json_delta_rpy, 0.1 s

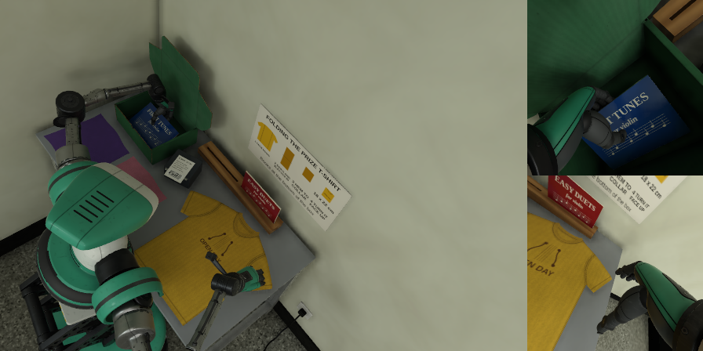R 423 -301 164, 0 0 -100, 100 8 0, 96, tips 15 -12 123, 21 106 124, 4 106 125, -13 107 122, -28 104 102. L 483 514 60, -46 -8 -89, -87 -15 47, 44, tips 15 -18 124, 21 -76 125, 4 -76 125, -12 -77 121, -28 -82 109. Base. Camera 14 -598 1534, 42 38 -82, 84 -51 19

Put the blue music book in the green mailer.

{"left": {"position": {"x": 1.7, "y": 0.1, "z": -2.7}, "rotation": {"roll": 0.2, "pitch": -1.7, "yaw": 0.0}, "grip": 0.50}}
